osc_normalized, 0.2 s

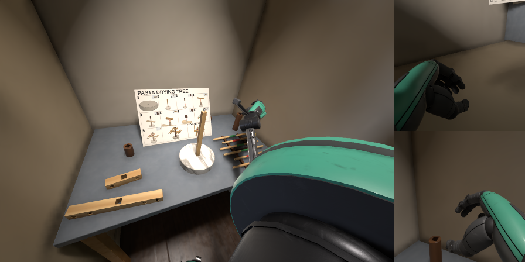R 354 -732 232, 57 -63 -53, -28 -76 59, 55, tips 15 12 125, 23 81 125, 7 82 126, -10 40 66, -21 40 59. L 521 17 673, 49 59 -64, -68 72 15, 20, tips 15 -30 125, 21 -64 125, 4 -64 125, -12 -65 122, -28 -67 109. Base. Head -45 31. Camera 127 -64 532, 52 -61 -60, -70 -70 10

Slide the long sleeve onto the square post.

[0.024, -0.170, -0.162, 0.163, -0.139, 0.047, -0.15, 0.000, 0.000, 0.000, 0.000, 0.000, 0.000, 0.000, 0.000, 0.000, 0.000, 0.000, 0.000, 0.000, 0.000, 0.000, 0.000, 0.000, 0.000, 0.000, 0.000, 0.000, 0.59, 0.000, 0.000, 0.000, 0.000, 0.000, 0.000, 0.000, 0.000, 0.000, 0.000, 0.000, 0.000, 0.000, 0.000, 0.000, 0.000, 0.000, 0.000, 0.000, 0.000]
